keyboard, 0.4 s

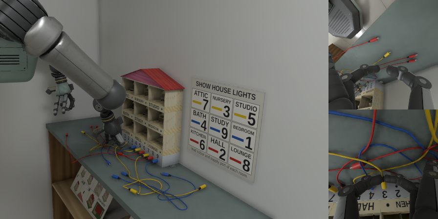R -186 519 1299, 30 92 24, -59 -2 80, 1, tips 0 -10 129, 23 93 138, 0 8 130, -23 90 138. L -480 411 1507, 25 97 -5, 17 0 99, 12, tips 0 15 129, 23 -102 129, 0 -14 131, -23 -103 129. Base. Camera 542, 1 25 97, 100 -4 0

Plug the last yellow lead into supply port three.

R> d11 f5 w9 k8 q1 j11 x1
